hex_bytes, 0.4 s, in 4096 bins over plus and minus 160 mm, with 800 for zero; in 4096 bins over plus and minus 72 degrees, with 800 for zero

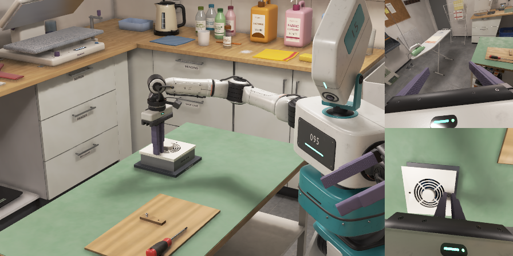R -137 912 2116, 0 100 0, -57 0 -82, 14. L 277 567 1090, -88 46 -5, -1 9 100, 128. Base. Camera 993, 0 36 93, 100 1 0

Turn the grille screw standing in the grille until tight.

7FE7F77FC7FC802513E47800800800800800800000800800800
